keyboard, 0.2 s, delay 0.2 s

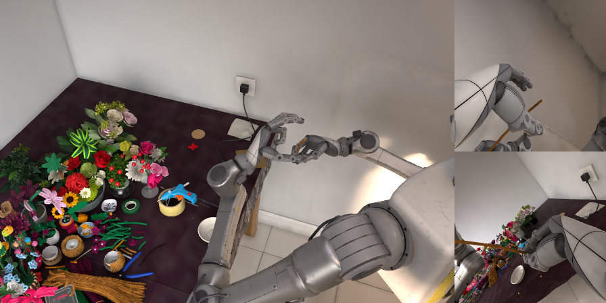R 230 964 924, -76 21 -62, -63 1 78, 0, tips 18 44 133, 25 58 135, 7 58 134, -11 47 60. L 196 768 812, 100 -2 1, 2 70 -71, 83, tips 11 -2 134, 25 -99 135, 6 -103 135, -11 -43 72. Camera 1176, 0 71 71, 100 0 0

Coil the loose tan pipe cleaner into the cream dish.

L> a1 s2 i4 x32 thumb 1 -6 0 index 0 6 0 middle 0 7 0
